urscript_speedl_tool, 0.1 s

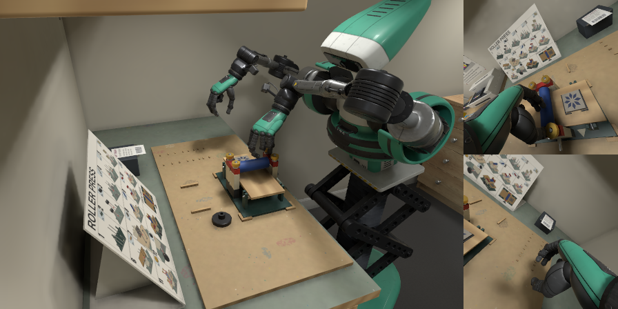R -32 429 1138, 0 100 0, -94 0 -35, 32, tips 15 24 124, 24 71 125, 6 71 125, -10 41 66, -21 39 59. L 98 469 892, 1 100 0, 79 -1 61, 34, tips 5 -20 124, 24 -69 126, 7 -69 125, -10 -40 66, -21 -40 59. Base. Camera 1415, 0 47 88, 100 -1 0

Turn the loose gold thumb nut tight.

speedl(in_tool([0.000, 0.000, 0.000, 0.00, 0.00, 0.00]), a=5) # right
rq_move(169) # right
set_thumb([0.000, 0.000, 0.000]) # right
set_index([0.000, 0.000, 0.000]) # right
set_middle([0.000, 0.000, 0.000]) # right
set_ring([0.000, 0.000, 0.000]) # right
set_little([0.000, 0.000, 0.000]) # right
speedl(in_tool([0.047, 0.009, 0.001, 0.00, 0.00, 0.00]), a=5) # left
rq_move(187) # left
set_thumb([0.020, -0.013, 0.001]) # left
set_index([0.000, 0.000, 0.000]) # left
set_middle([0.000, 0.000, 0.000]) # left
set_ring([0.000, 0.000, 0.000]) # left
set_little([0.000, 0.000, 0.000]) # left
set_base([0.000, 0.000, 0.00])
